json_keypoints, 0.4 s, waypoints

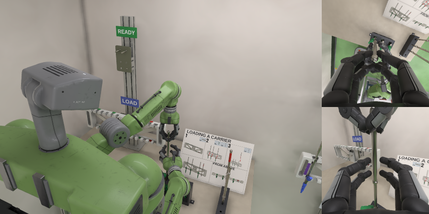R 610 -87 321, 85 53 0, 53 -85 1, 19, tips 18 -17 147, 18 18 147, -18 17 147, -18 -17 146. L 599 -90 409, 0 0 -100, 32 -95 0, 5, tips 19 9 146, 18 -12 146, -18 -6 146, -18 4 146. Base. Camera -274 -407 1056, 82 34 -46, 39 -92 2
{"right": {"points": [508.2, -150.0, 320.8, 600.1, -70.4, 321.1, 620.4, -103.2, 321.4], "thumb": [18.0, -16.9, 146.7], "index": [18.4, 17.7, 146.9], "middle": [-18.4, 17.1, 146.7], "ring": [-18.4, -17.2, 146.4]}, "left": {"points": [598.5, -89.8, 529.3, 602.6, -101.7, 409.3, 594.6, -77.6, 409.3], "thumb": [18.6, 9.0, 146.3], "index": [18.4, -12.4, 146.3], "middle": [-18.4, -6.3, 145.8], "ring": [-18.4, 4.5, 145.7]}, "base": [0.0, 0.0, 0.000]}

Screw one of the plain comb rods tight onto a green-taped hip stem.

{"right": {"points": [508.1, -148.4, 321.0, 604.2, -75.7, 321.3, 615.9, -94.7, 321.5], "thumb": [18.0, -9.9, 146.8], "index": [18.4, 10.2, 146.6], "middle": [-18.4, 8.2, 146.8], "ring": [-18.4, -8.7, 146.5]}, "left": {"points": [598.4, -89.7, 529.6, 601.8, -99.0, 409.6, 595.4, -80.0, 409.7], "thumb": [18.4, -1.4, 141.4], "index": [18.4, 4.2, 138.6], "middle": [-18.4, 8.8, 138.7], "ring": [-18.4, -9.7, 138.3]}}
